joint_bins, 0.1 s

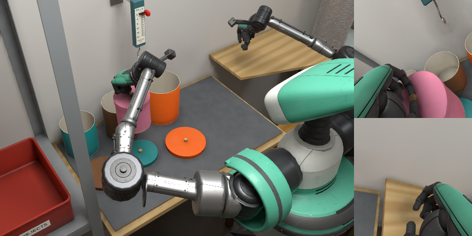R joints 90 56 -70 90 54 -86 57, 599 -345 264, 5 -3 -100, 88 -48 5, 11, tips 17 29 106, 18 66 108, 6 43 74, -10 40 66, -22 39 60. L joints 107 56 -82 106 68 -87 60, 539 222 312, 5 1 -100, -98 -20 -5, 2, tips 17 -34 106, 20 -58 108, 7 -45 62, -10 -43 56, -22 -42 51. Torso joints 315. Base. Camera -295 696 1111, 57 -46 -68, -61 -79 3

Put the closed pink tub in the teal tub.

128 128 128 128 128 128 128 29 128 128 128 128 128 128 128 128 128 128 128 128 128 128 128 128 125 129 113 128 130 119 0 128 128 128 128 128 128 128 128 128 128 128 128 128 128 128 128 128 128 128
